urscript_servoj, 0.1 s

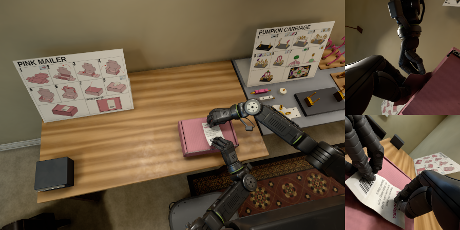R joints 28 23 -44 80 82 -57 -65, 477 -9 84, 3 26 -97, 11 96 26, 0, tips 11 36 101, 18 41 105, 3 40 104, -10 42 102, -23 43 92. L joints -1 -5 -60 71 76 81 -86, 401 -11 96, 79 37 -49, -53 1 -85, 0, tips 13 -31 105, 18 -42 105, 3 -44 105, -10 -40 101, -23 -40 92. Torso joints 810. Base. Camera 176 286 925, 41 -14 -90, -20 -98 6
servoj([0.4817, 0.4076, -0.7638, 1.3969, 1.4248, -0.9870, -1.1368]) # right
rq_move(255) # right
set_thumb([0.011, 0.036, 0.101]) # right
set_index([0.018, 0.041, 0.105]) # right
set_middle([0.003, 0.040, 0.104]) # right
set_ring([-0.010, 0.042, 0.102]) # right
set_little([-0.023, 0.043, 0.092]) # right
servoj([-0.0232, -0.0787, -1.0530, 1.2434, 1.3328, 1.4101, -1.4944]) # left
rq_move(255) # left
set_thumb([0.013, -0.031, 0.105]) # left
set_index([0.018, -0.042, 0.105]) # left
set_middle([0.003, -0.044, 0.105]) # left
set_ring([-0.010, -0.040, 0.101]) # left
set_little([-0.023, -0.040, 0.092]) # left
set_torso([0.810])
set_base([0.000, 0.000, 0.0000])

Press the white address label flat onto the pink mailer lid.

servoj([0.4793, 0.4040, -0.7634, 1.3830, 1.4279, -0.9841, -1.1503]) # right
rq_move(254) # right
set_thumb([0.009, 0.036, 0.101]) # right
set_index([0.018, 0.039, 0.104]) # right
set_middle([0.003, 0.040, 0.105]) # right
servoj([-0.0210, -0.0813, -1.0514, 1.2421, 1.3349, 1.4080, -1.4970]) # left
rq_move(244) # left
set_thumb([0.013, -0.030, 0.105]) # left
set_index([0.018, -0.046, 0.106]) # left
set_middle([0.003, -0.048, 0.105]) # left
set_ring([-0.010, -0.043, 0.101]) # left
set_little([-0.023, -0.044, 0.092]) # left
set_base([0.000, 0.000, 0.0005])
